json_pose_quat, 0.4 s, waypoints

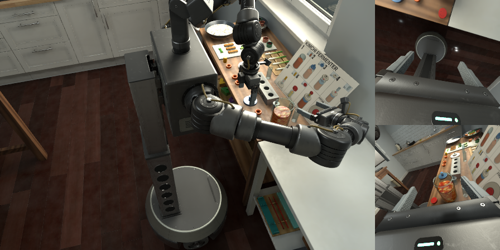R 580 -133 240, -29 92 -26, 95 26 -15, 110. L 314 -39 310, 0 0 -100, 0 -100 0, 110. Base. Camera -103 -843 1099, 12 66 -74, 97 -24 -5
{"right": {"position": [0.580, -0.133, 0.240], "rotation": [0.519, -0.518, -0.600, -0.321], "gripper": 0.110}, "left": {"position": [0.314, -0.039, 0.310], "rotation": [0.000, -1.000, -0.001, 0.000], "gripper": 0.110}, "base": [0.000, 0.000, 0.000]}

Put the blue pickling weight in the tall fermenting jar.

{"right": {"position": [0.572, -0.085, 0.128], "rotation": [0.480, -0.465, -0.662, -0.339]}, "left": {"position": [0.382, 0.065, 0.228], "rotation": [0.000, -0.971, -0.237, 0.002]}}
